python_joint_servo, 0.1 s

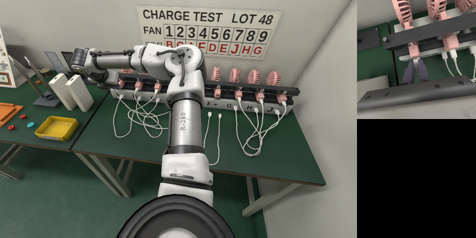R joints 11 107 -103 85 76 -75 87, 857 266 883, 52 -9 -85, -18 -98 0, 11. Torso joints 550. Base. Camera 248 -3 1339, 66 -2 -75, -4 -100 0
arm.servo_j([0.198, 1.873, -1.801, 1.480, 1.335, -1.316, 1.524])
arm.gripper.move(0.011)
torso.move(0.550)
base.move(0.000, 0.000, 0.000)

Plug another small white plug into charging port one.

arm.servo_j([0.205, 1.866, -1.797, 1.490, 1.337, -1.313, 1.530])
arm.gripper.move(0.000)
